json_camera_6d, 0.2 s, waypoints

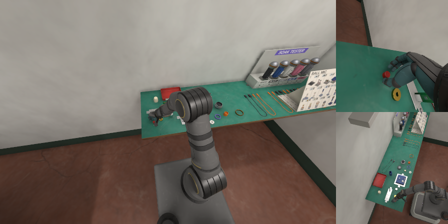R -103 65 809, 0 63 77, -76 -50 41, 28, tips 12 19 104, 20 60 105, 5 60 106. Base. Camera 1469, 0 -63 -78
{"arm": {"position": [-0.103, 0.065, 0.809], "rotation": [-0.647, 0.591, -0.482, -0.762, -0.501, 0.409], "gripper": 0.028, "thumb": [0.012, 0.019, 0.104], "index": [0.020, 0.060, 0.105], "middle": [0.005, 0.060, 0.106]}, "base": [0.000, 0.000, 0.000]}

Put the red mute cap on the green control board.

{"arm": {"position": [-0.104, 0.069, 0.813], "rotation": [-0.647, 0.595, -0.477, -0.762, -0.505, 0.405], "gripper": 0.028, "thumb": [0.012, 0.019, 0.104], "index": [0.021, 0.059, 0.106], "middle": [0.005, 0.060, 0.106]}, "base": [0.000, 0.000, 0.000]}
